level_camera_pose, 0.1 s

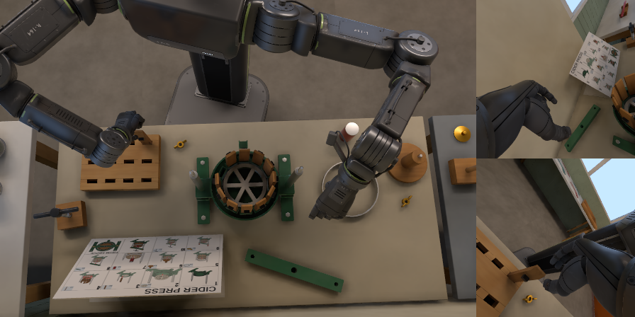R -297 1125 325, 22 98 2, -6 0 100, 28, tips 13 19 104, 20 60 105, 5 59 105, -8 33 56, -18 33 50. L 181 907 89, -6 99 -9, 56 11 82, 32, tips 13 -9 104, 13 -70 106, 5 -36 62, -9 -34 56, -18 -32 50. Base. Camera 2048, 0 98 21, 100 0 0
R426781331522598502494500600028t500500500i500500500m500500500r500500500l500500500 L545727272494599491556511582032t500500500i500500500m500500500r500500500l500500500 B500500500

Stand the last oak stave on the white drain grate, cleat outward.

R425784331521598502490500599028r500500499 Lm500500499
